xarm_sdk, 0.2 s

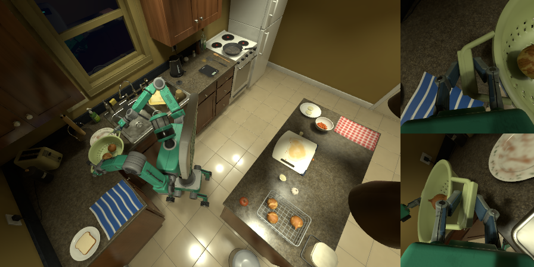R 558 -101 207, 65 62 -43, 0 -57 -82, 23. L 567 250 201, 71 -1 -71, -2 -100 0, 25. Base. Camera -309 568 1349, 11 -53 -84, -99 -13 -4
right.set_servo_cartesian([557.9, -101.1, 207.2, -117.7, -21.8, -35.1])
right.set_gripper_position(170)
left.set_servo_cartesian([566.8, 249.9, 201.1, 179.7, -45.0, -0.7])
left.set_gripper_position(180)
base.move(0.0, 0.0, 0.0)

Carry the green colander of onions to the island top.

right.set_servo_cartesian([557.2, -102.0, 207.2, -118.3, -22.1, -35.2])
right.set_gripper_position(0)
left.set_servo_cartesian([566.5, 249.2, 202.2, 179.9, -45.1, -1.0])
left.set_gripper_position(0)
base.move(-42.2, -30.2, 6.5)
